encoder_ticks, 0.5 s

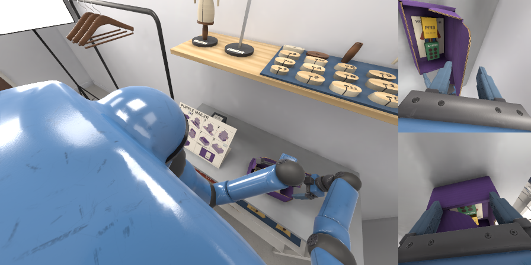R joints -7 42 47 19 -95 -107, 629 -72 932, -14 30 -94, -90 -43 0, 94. L joints -31 13 124 -28 -103 -51, 533 60 1121, 64 15 -75, 68 32 65, 50. Torso joints 763. Base. Head 54 52. Camera 73 61 1683, 36 51 -78, 81 -58 0
1964,2526,2588,2262,962,828,94,1692,2198,3455,1726,876,1464,50,763,0,0,2048,2668,2634

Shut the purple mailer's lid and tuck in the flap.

1959,2573,2462,2249,1032,781,94,1662,2140,3392,1667,993,1556,0,762,0,0,2048,2667,2634
